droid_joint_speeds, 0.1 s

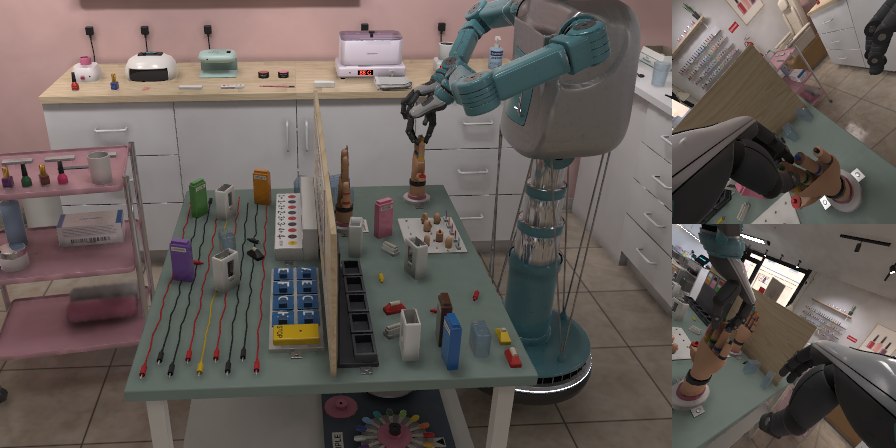R joints 49 75 -90 129 -24 -25 101, 385 -196 207, 28 36 -89, 84 36 41, 58, tips 15 10 124, 21 83 125, 4 83 125. L joints 73 14 -97 112 31 -94 99, 403 -1 206, -1 2 -100, -100 -1 1, 12, tips 16 -32 124, 21 -59 125, 4 -59 125. Torso joints 417. Base. Camera 765 1960 921, -5 -89 -45, -100 5 0

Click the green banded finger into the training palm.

[0.00, 0.00, 0.00, 0.00, 0.00, 0.00, 0.00, 0.39, 0.000, 0.000, 0.000, 0.000, 0.000, 0.000, 0.000, 0.000, 0.000, -0.02, 0.00, -0.01, -0.02, -0.02, 0.02, 0.00, 1.00, 0.000, 0.000, 0.000, 0.000, 0.000, 0.000, 0.000, 0.000, 0.000, 0.000, 0.000, 0.000, 0.00]
